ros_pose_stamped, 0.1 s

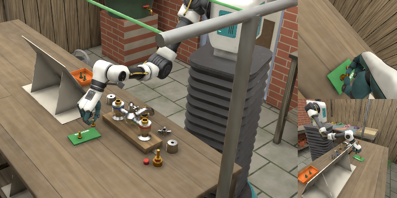R 602 -317 58, 0 0 -100, 100 0 0, 0, tips 17 35 106, 19 55 108, 7 43 66, -10 41 58, -21 41 53. Base. Camera 1564 582 949, -72 -47 -51, -56 83 2
pose: {position: {x: 0.6025, y: -0.3172, z: 0.0580}, orientation: {x: -0.708, y: -0.707, z: 0.001, w: 0.001}}
gripper: {position: 0.0000}
thumb: {thumb_x: 0.0170, thumb_y: 0.0355, thumb_z: 0.1062}
index: {index_x: 0.0186, index_y: 0.0547, index_z: 0.1085}
middle: {middle_x: 0.0066, middle_y: 0.0433, middle_z: 0.0656}
ring: {ring_x: -0.0097, ring_y: 0.0408, ring_z: 0.0580}
little: {little_x: -0.0214, little_y: 0.0406, little_z: 0.0525}
base: {forward: 0.0000, left: 0.0000, turn_left: 0.000}

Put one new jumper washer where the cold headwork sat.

pose: {position: {x: 0.5683, y: -0.3073, z: 0.0993}, orientation: {x: -0.707, y: -0.707, z: 0.002, w: 0.002}}
thumb: {thumb_x: 0.0175, thumb_y: 0.0398, thumb_z: 0.1046}
index: {index_x: 0.0191, index_y: 0.0499, index_z: 0.1060}
middle: {middle_x: 0.0065, middle_y: 0.0433, middle_z: 0.0636}
ring: {ring_x: -0.0097, ring_y: 0.0410, ring_z: 0.0573}
little: {little_x: -0.0213, little_y: 0.0410, little_z: 0.0513}
base: {forward: 0.0000, left: 0.0001, turn_left: 0.001}
